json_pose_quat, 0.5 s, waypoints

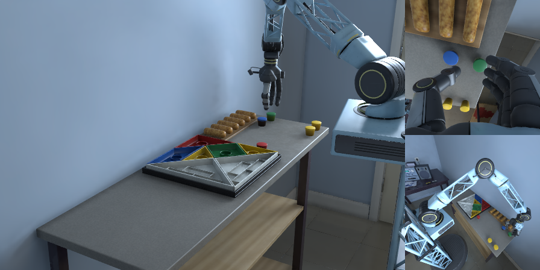R 561 -541 90, -1 1 -100, -1 -100 -1, 52, tips 0 -39 176, 30 37 178, 0 37 178, -30 37 178. Camera -6 1749 805, 34 -87 -35, -93 -36 0
{"arm": {"position": [0.561, -0.541, 0.090], "rotation": [0.007, -1.000, 0.005, 0.003], "gripper": 0.052, "thumb": [0.000, -0.039, 0.176], "index": [0.030, 0.037, 0.178], "middle": [0.000, 0.037, 0.178], "ring": [-0.030, 0.037, 0.178]}}

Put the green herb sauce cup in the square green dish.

{"arm": {"position": [0.554, -0.561, 0.087], "rotation": [0.003, -1.000, 0.000, 0.002]}}
